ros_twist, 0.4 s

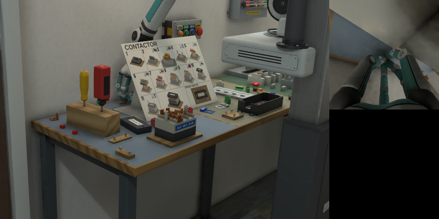R 661 152 25, 7 27 -96, 29 91 28, 4, tips 0 -8 146, 21 -7 147, 6 9 145, -7 9 145, -21 -7 147. Base. Camera -649 1371 548, 64 -71 -30, -73 -68 4

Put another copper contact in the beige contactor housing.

twist: {linear: {x: -0.007, y: 0.008, z: 0.058}, angular: {x: -0.07, y: 0.06, z: 0.11}}
gripper: {position: 0.001}
thumb: {thumb_x: 0.000, thumb_y: 0.000, thumb_z: 0.000}
index: {index_x: 0.000, index_y: 0.000, index_z: 0.000}
middle: {middle_x: -0.002, middle_y: -0.002, middle_z: 0.000}
ring: {ring_x: 0.000, ring_y: 0.000, ring_z: 0.000}
little: {little_x: 0.000, little_y: 0.000, little_z: 0.000}
cmd_vel: {linear: {x: 0.000, y: 0.000}, angular: {z: 0.000}}
